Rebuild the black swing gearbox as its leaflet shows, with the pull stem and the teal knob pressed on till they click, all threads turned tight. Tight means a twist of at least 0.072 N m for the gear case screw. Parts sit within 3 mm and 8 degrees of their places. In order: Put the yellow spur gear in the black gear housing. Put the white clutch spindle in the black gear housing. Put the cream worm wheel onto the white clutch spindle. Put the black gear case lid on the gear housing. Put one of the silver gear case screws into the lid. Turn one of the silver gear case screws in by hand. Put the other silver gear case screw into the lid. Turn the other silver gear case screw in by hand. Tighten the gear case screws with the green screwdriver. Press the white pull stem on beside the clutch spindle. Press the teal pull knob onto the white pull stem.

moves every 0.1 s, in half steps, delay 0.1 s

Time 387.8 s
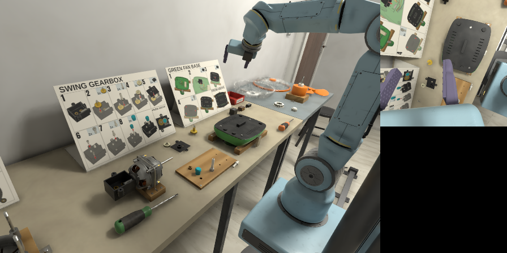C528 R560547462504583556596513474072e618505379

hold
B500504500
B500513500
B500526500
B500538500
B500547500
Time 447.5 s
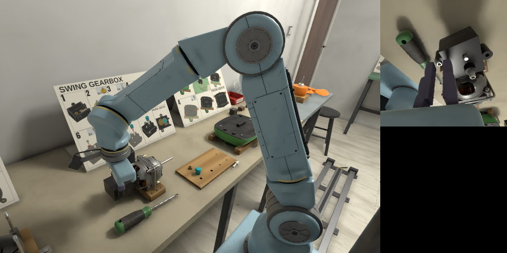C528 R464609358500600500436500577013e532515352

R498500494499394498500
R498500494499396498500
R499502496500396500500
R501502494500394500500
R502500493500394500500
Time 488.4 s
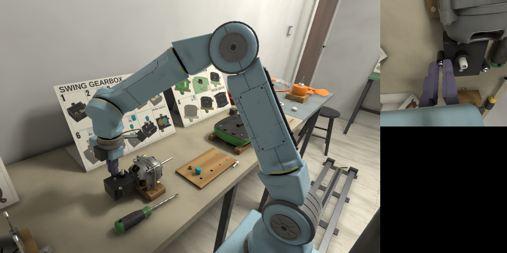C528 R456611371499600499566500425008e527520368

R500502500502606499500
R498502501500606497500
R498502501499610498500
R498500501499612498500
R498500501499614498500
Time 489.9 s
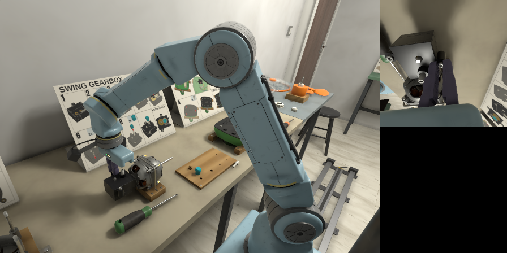C528 R455611373499600499435500576008e521520347

R502500503500610500500
R502500503500608500500
R501500502500610500500
R501500502501610502500
R501500502501592502500
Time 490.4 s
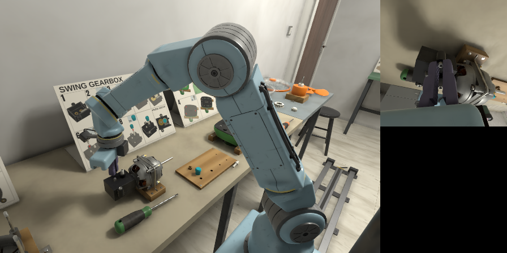C528 R456611373500600499535501594008e518521339

R501500502501564502500
R500500503501546502500
R500502503500542500500e489508478
R500502503502544499500
R500502503502544499500
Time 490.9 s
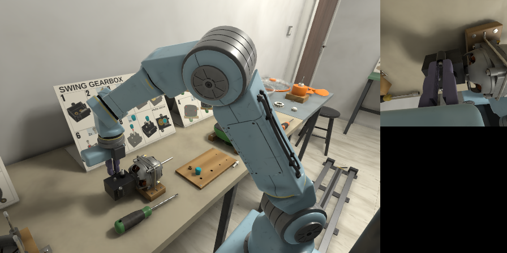C528 R456611372500600498577501564008e515523331

R500502503502546499500
R500500503503550500500
R500500503503550500500
R500500503503544500500
R500500503503524500500
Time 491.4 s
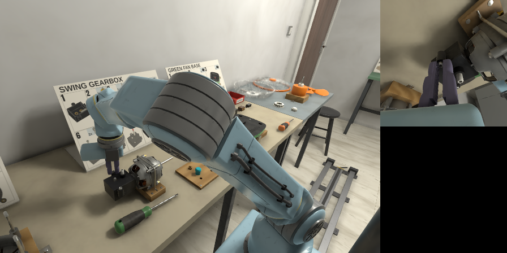C528 R456611372499600498597501524008e503539310

R501500504503508500500
hold
hold
R501498504500498500510e495508496
R504496505500492500505e491514492
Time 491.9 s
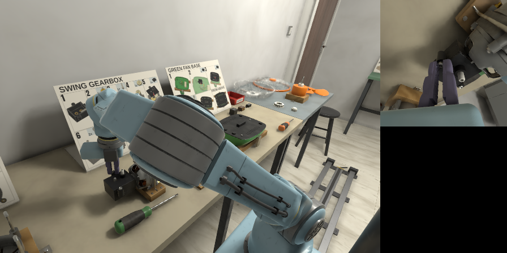C528 R456611372499600499598501521009e502542307

R502496506500464500500e501498502
R501498504502434499500
R499496506500416500500
R497496502500402500500
R495496504500392500500
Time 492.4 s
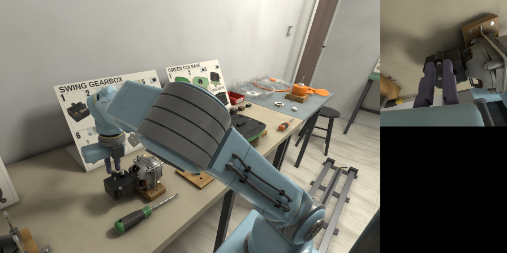C528 R456610373499600499575501567013e504538311

R495498504500388500500
R495500504500388500500
R493500500500390500500
R493498498500392500500
R496500498500390500500
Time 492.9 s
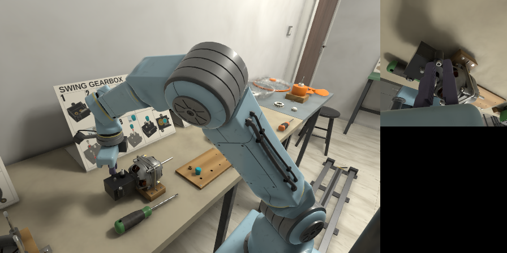C528 R455610373499600499478500597013e511527324

R496500498500390500500
R495500496500390500500
R496500495500388500500
R498500494502390499500
R498500494502392499500
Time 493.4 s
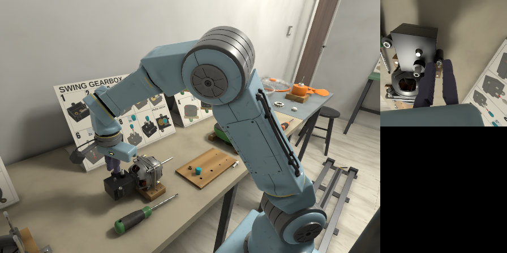C528 R454609372499600500402499518013e517522337

R500500493500390500500e511492524
R502500496499390498500
R502500493499390498500
R504500495500390500500
R505500496501392502500
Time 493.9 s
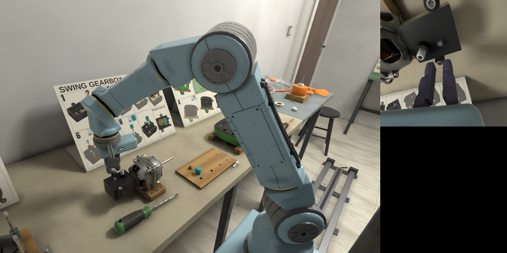C528 R454609371499600499437499422013e520519345

R506500498500392500500
R506500498500392500500
R504500499500390500500
R506500501500394500500e510498517
R505500504500394500500
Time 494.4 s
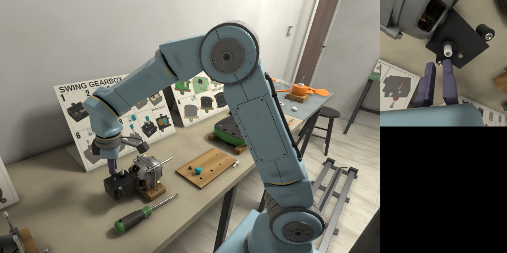C528 R456610371500600499535499406013e524518351

R505498504501394502500
R504500505501394502500
R504500505500394500500
R504502505500396500500
R501502504500396500500
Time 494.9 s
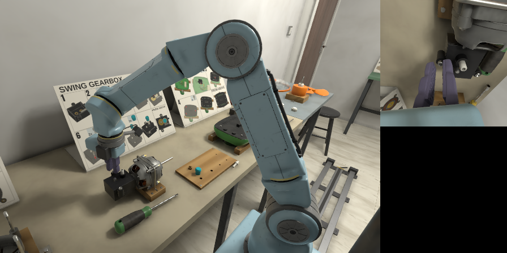C528 R457609372499600500598500480013e526518358

R501504504500400500500
R498506504500434500500
R498506501
R497504500
hold
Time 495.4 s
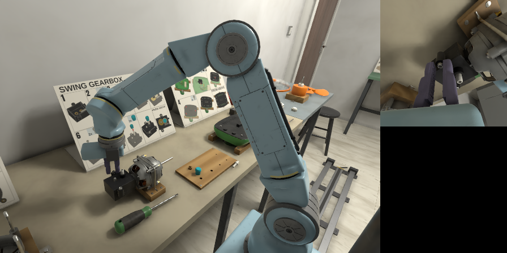C528 R456611372500600500596500529013e526519362

hold
R500500497500500500487
hold
hold
R500500500500508500500
R502500499500544500500
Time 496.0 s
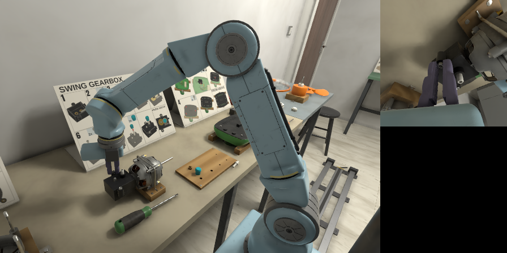C528 R456611372499600500596501529008e526519362

R500500497500584500500e493498473
R500500497499602498500
R500500497500606500500
R499500498500606500500
R499500498502606499500
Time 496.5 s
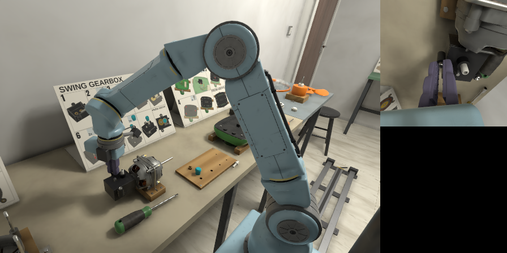C528 R456611371499600499585500448007e524519355

R497500500502606499500
R497500500500610500500
R497500500500612500500
R496500501499610498500
R497500502499610498500
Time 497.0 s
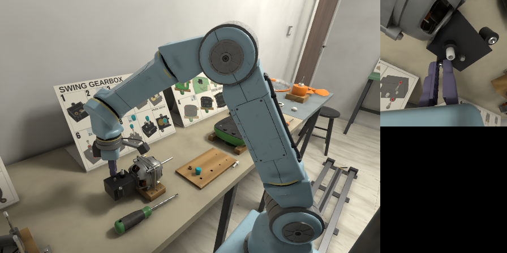C528 R455611371499600499498499400007e522519348

R497500502500608500500e486504468
R498500504502608499500
R498500504502608499500
R498500504500610500500
R499500506500608500500
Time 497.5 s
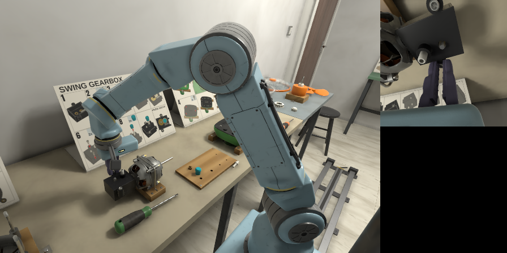C528 R454611371500600499412499453007e518521340

R499500506500610500500
R501500504500610500500
R501500504500608500500
R502500506500608500500
R504500505500612500500e481518457
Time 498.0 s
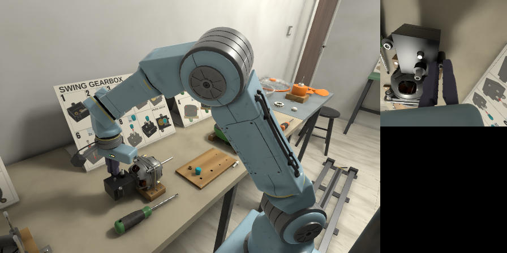C528 R454611372499600499416500554007e515524332

R504500505500610500500
R502500503502608499500
R504500502502610499500
R504498502501608502500
R504498502501612502500
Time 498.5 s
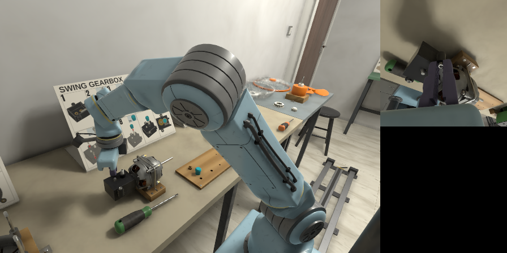C528 R455611373500600499506501600007e509530320

R503498500500610500500
R503498500502608499500
R503498500503608500500
R502498499503610500500
R502498499503578500500
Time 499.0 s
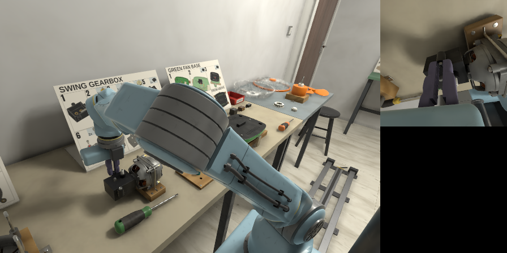C528 R456611372499600498590501544007e501542307

R501498502502532499500
R501498502500506500500
hold
R501498502500498500510
R501498502500500500505
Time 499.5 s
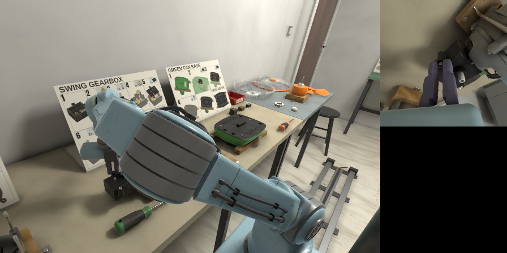C528 R456611372499600499598501521008e500545305

R501498502500498500500e495510494
R501498502500474500500e496508495
R501496502500442500500
R501494504500420500500
R499494506500408500500
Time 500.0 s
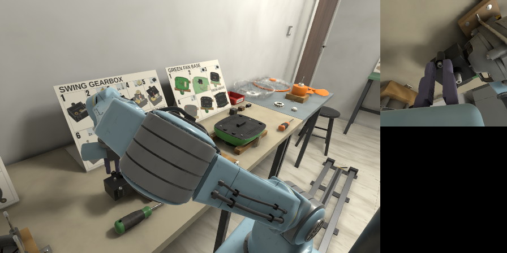C528 R456610372499600499587501549013e502541308

R496496505500396500500
R495498504500390500500
R494500502500392500500
R493500500499388498500
R494498499500392500500
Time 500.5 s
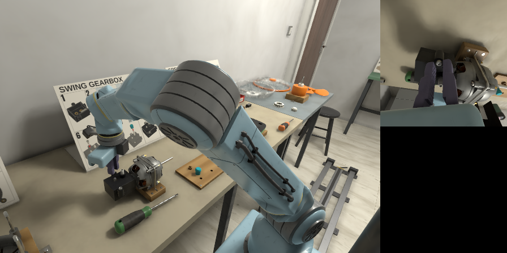C528 R455610373499600499515501599013e508531318

R494500499500392500500
R496500498500390500500
R495500496500390500500
R496498495500392500500
R496500495499390498500
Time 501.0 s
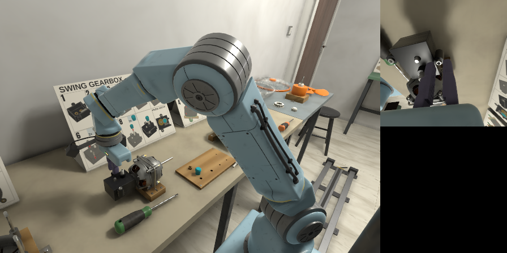C528 R454609373499600499415500552013e515523333

R498500494499392498500e512490526
R500500493500392500500
R502500493500392500500
R502500496500390500500
R502500496500390500500
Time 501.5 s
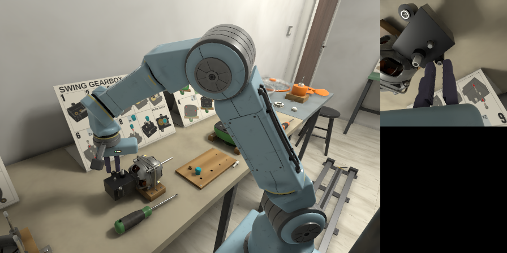C528 R454609371500600499413499451013e519520341

R505500496500392500500
R508500497500390500500
R506500498500390500500
R504500499500388500500e511496519
R506500501500392500500
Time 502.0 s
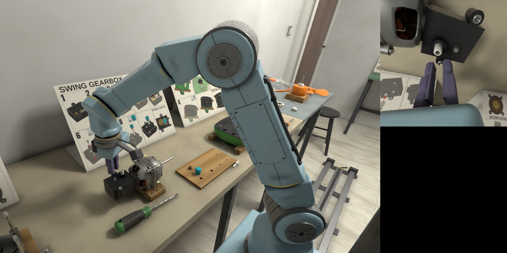C528 R455609371500600499500499400013e522519348

R506500501500394500500
R505500504500396500500
R504500502500396500500
R502500503500394500500
R502500506498396501500
